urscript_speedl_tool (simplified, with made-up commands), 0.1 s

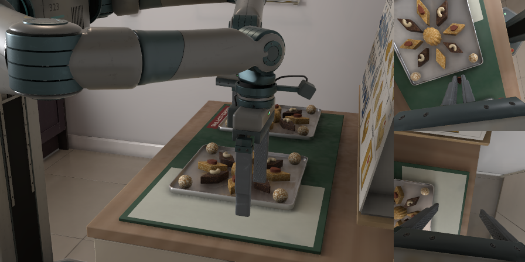R 101 423 853, 0 100 0, -31 0 -95, 128. L 115 454 1260, 0 100 1, -89 -1 46, 13. Base. Camera 518, 0 34 94, 100 0 0

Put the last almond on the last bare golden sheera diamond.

right: speedl(in_tool([0.000, 0.000, 0.000, 0.00, 0.00, 0.00]), a=5)
right: rq_move(0)
left: speedl(in_tool([0.180, -0.114, 0.010, 0.02, 0.00, -0.39]), a=5)
left: rq_move(233)
set_base([0.000, 0.000, 0.00])
